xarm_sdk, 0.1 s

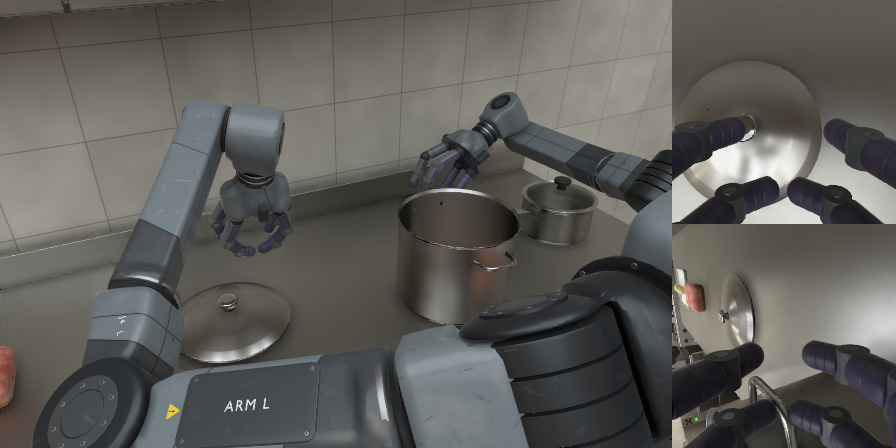R 791 -141 163, -5 83 -56, 4 -56 -83, 25, tips 22 -22 176, 22 22 176, -22 12 173, -22 -15 174. L 690 293 206, 43 0 -90, -1 -100 0, 53, tips 22 36 176, 22 -36 176, -22 -12 171, -22 12 171. Camera -105 462 699, 80 -33 -50, -40 -92 -2
right.set_servo_cartesian([790.9, -140.5, 163.3, -123.8, 0.0, 3.8])
right.set_gripper_position(143)
right.move_thumb(22.0, -22.5, 175.9)
right.move_index(22.1, 22.1, 176.0)
right.move_middle(-22.1, 12.1, 173.4)
right.move_ring(-22.1, -15.2, 173.9)
left.set_servo_cartesian([690.3, 292.9, 205.8, -179.8, -25.3, -0.6])
left.set_gripper_position(298)
left.move_thumb(22.1, 36.1, 176.2)
left.move_index(22.1, -36.1, 175.8)
left.move_middle(-22.1, -12.1, 171.0)
left.move_ring(-22.1, 12.1, 171.0)

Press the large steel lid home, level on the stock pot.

right.set_servo_cartesian([791.2, -140.5, 163.1, -123.9, 0.0, 3.8])
right.set_gripper_position(142)
right.move_thumb(22.0, -22.2, 175.6)
right.move_index(22.1, 22.5, 176.1)
right.move_middle(-22.1, -2.0, 166.7)
right.move_ring(-22.1, 0.0, 167.3)
left.set_servo_cartesian([699.7, 303.7, 189.2, -179.8, -25.3, 1.5])
left.set_gripper_position(307)
left.move_thumb(22.1, 37.1, 176.2)
left.move_index(22.1, -37.5, 175.8)
left.move_middle(-22.1, -37.9, 176.0)
left.move_ring(-22.1, 37.9, 176.0)
